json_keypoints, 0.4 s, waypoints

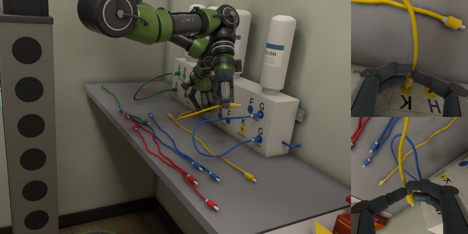R 381 -242 152, 21 -6 -98, 57 82 7, 4, tips 0 -13 128, 12 4 130, -12 12 130. L 474 37 37, 12 1 -99, -11 99 -1, 2, tips 0 11 128, 12 -4 131, -12 -12 130. Base. Camera -187 -974 436, 46 82 -34, 89 -46 9
{"right": {"points": [355.7, -234.2, 269.0, 373.9, -251.3, 151.0, 387.4, -232.0, 152.7], "thumb": [0.0, -12.8, 127.9], "index": [11.5, 3.9, 130.4], "middle": [-11.5, 11.9, 130.1]}, "left": {"points": [459.3, 36.2, 156.6, 472.4, 48.4, 37.4, 475.0, 26.1, 37.5], "thumb": [0.0, 11.4, 128.1], "index": [11.5, -4.2, 130.6], "middle": [-11.5, -12.0, 130.3]}, "base": [0.0, 0.0, 0.000]}

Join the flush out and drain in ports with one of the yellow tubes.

{"right": {"points": [355.3, -234.2, 269.2, 374.6, -249.8, 151.3, 386.0, -233.5, 152.7], "thumb": [0.0, -8.5, 125.6], "index": [11.5, -0.9, 127.4], "middle": [-11.5, 7.2, 127.5]}, "left": {"points": [478.7, 35.8, 158.5, 492.1, 46.8, 39.3, 494.4, 26.9, 39.4], "thumb": [0.0, 4.5, 124.1], "index": [11.5, 2.8, 126.6], "middle": [-11.5, -7.4, 128.0]}, "base": [0.0, 0.1, 0.000]}
